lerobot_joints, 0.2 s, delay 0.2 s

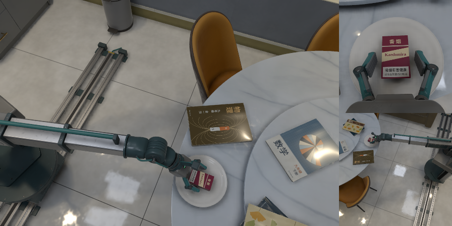R joints -29 91 185 185 -15 -42 -161, 944 451 788, 73 21 -64, 28 -96 0, 78. Torso joints 435. Base. Camera 975 196 1748, -27 38 -89, 80 60 1
{"j1.pos": -29.0, "j2.pos": 90.7, "j3.pos": 185.4, "j4.pos": 185.4, "j5.pos": -14.5, "j6.pos": -42.4, "j7.pos": -160.8, "grip.pos": 81, "t1.pos": 435.0, "forward.pos": 0.0, "left.pos": 0.0, "turn_left.pos": 0.0}

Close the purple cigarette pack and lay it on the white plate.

{"j1.pos": -29.1, "j2.pos": 92.4, "j3.pos": 181.7, "j4.pos": 181.7, "j5.pos": -14.1, "j6.pos": -44.1, "j7.pos": -161.4, "grip.pos": 81, "t1.pos": 435.0, "forward.pos": 0.0, "left.pos": 0.0, "turn_left.pos": 0.0}
